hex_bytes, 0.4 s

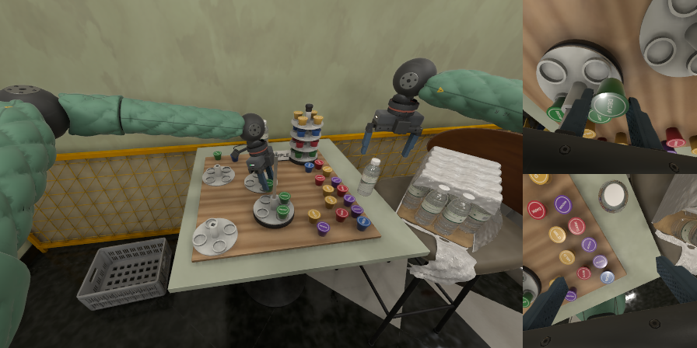R 377 323 557, 0 100 0, 99 0 -14, 110. L 25 465 579, 28 95 -14, 44 0 90, 41. Base. Camera 565, 0 59 81, 100 0 0

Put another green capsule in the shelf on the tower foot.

7FF7FB7FE80080080000083071888178B7FF6ADA66800800800
